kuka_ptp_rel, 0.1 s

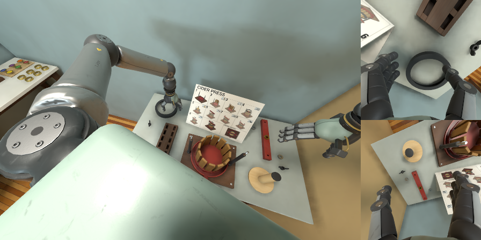R joints 130 44 -132 112 -68 22 62, 496 -274 371, -1 0 -100, 0 100 0, 126, tips 0 -75 145, 23 74 147, 0 74 147, -23 74 147. L joints 89 48 -123 84 -56 2 81, 537 369 114, 1 0 -100, -70 72 -1, 96, tips 0 57 145, 23 -55 147, 0 -56 147, -23 -55 147. Torso joints 850. Base. Camera 114 36 802, 45 28 -85, 52 -85 0

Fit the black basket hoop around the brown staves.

L: PTP_REL {A1 -0.34, A2 0.11, A3 -0.20, A4 -2.98, A5 0.30, A6 1.52, A7 -2.53}
L: GRIP(95.9)
